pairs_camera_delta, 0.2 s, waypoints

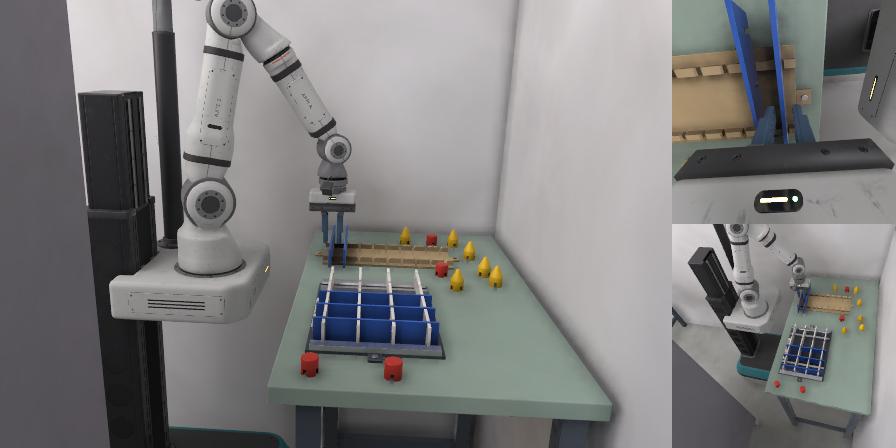R -9 35 1409, -2 96 27, -100 -3 4, 22. Camera 458, 2 -96 -27

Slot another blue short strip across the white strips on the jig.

position x=+0 y=-1 z=+0 grip=-22
